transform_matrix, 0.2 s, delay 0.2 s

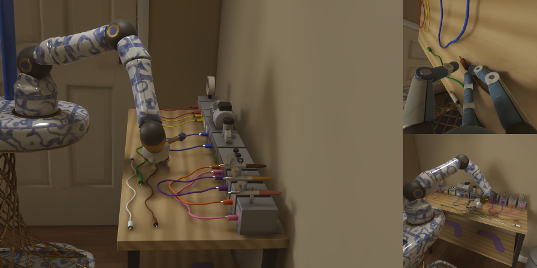R 481 -114 15, 11 76 -64, -12 -63 -77, 16, tips 0 -32 146, 8 1 149, -8 1 149. Base. Camera 421 -1585 660, 13 93 -35, 99 -11 6
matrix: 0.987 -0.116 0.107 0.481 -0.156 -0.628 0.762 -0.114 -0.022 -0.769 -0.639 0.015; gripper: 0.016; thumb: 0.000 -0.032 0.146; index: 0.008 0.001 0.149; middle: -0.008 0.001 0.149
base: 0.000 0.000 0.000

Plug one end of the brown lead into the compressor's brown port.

matrix: 0.987 -0.116 0.106 0.482 -0.156 -0.629 0.762 -0.114 -0.022 -0.769 -0.639 0.039; gripper: 0.001; index: 0.001 0.001 0.147; middle: -0.001 -0.001 0.146
